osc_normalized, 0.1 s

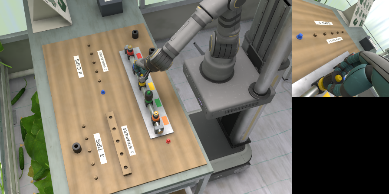R 392 -11 105, -1 1 -100, 28 -96 -1, 23, tips 14 21 105, 20 57 105, 5 56 104. Base. Camera 626 767 1135, -17 -54 -82, -95 30 0

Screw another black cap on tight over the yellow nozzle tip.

[0.002, 0.002, -0.001, -0.002, -0.004, -0.348, 0.79, 0.000, 0.000, 0.000, 0.000, 0.000, 0.000, 0.000, 0.000, 0.000, 0.000, 0.000, 0.000]
